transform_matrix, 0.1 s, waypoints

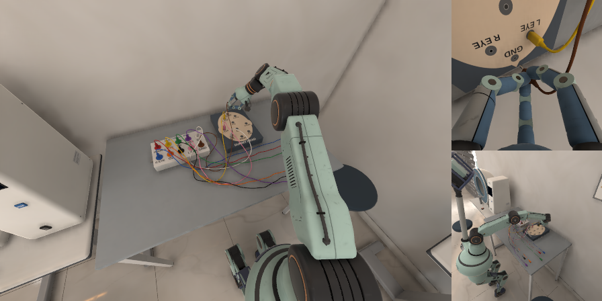R 711 -111 94, 38 51 -77, 47 61 63, 1, tips 0 -2 143, 11 2 146, -11 3 146. Base. Head -22 52. Camera 46 182 629, 57 -23 -79, -37 -93 0
matrix: -0.793 0.474 0.382 0.711 0.609 0.610 0.507 -0.111 0.007 0.635 -0.773 0.094; gripper: 0.001; thumb: 0.000 -0.002 0.143; index: 0.011 0.002 0.146; middle: -0.011 0.003 0.146
base: 0.000 0.000 0.000
head: -0.382 0.908

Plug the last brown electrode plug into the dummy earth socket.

matrix: -0.793 0.474 0.384 0.713 0.610 0.610 0.506 -0.109 0.006 0.635 -0.772 0.089; thumb: 0.000 0.003 0.140; index: -0.013 -0.002 0.133; middle: 0.011 -0.005 0.133
base: 0.000 -0.001 0.000
head: -0.374 0.906
